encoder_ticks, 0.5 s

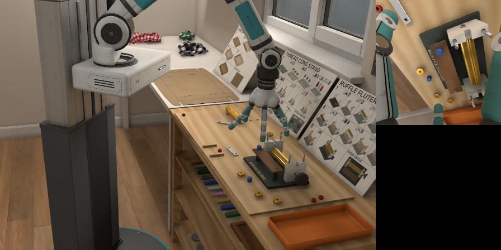R joints -23 40 108 -1 33 60, 525 192 153, -1 -1 -100, 80 -59 0, 158, tips 0 -90 147, 111 -36 131, 53 72 147, -53 72 146, -106 -34 135. Torso joints 767. Base. Camera 838 -1255 792, -35 85 -40, 92 39 3
1791,2505,3274,2039,2422,2727,158,0,-90,147,111,-36,131,53,72,147,-53,72,146,-106,-34,135,767,0,0,2048

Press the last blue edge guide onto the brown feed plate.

1805,2501,3282,2035,2419,2645,127,0,-73,147,113,-37,129,41,57,147,-41,56,147,-113,-36,129,767,0,0,2048
